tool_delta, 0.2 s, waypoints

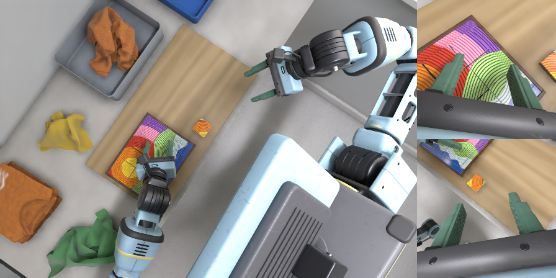R 123 747 189, -68 71 -18, -26 0 97, 60. L -156 915 38, -6 68 73, 100 1 7, 60. Base. Camera 993, 1 100 6, 100 -1 0

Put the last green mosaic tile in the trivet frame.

R501500501 L514556516526499475500 B500500500
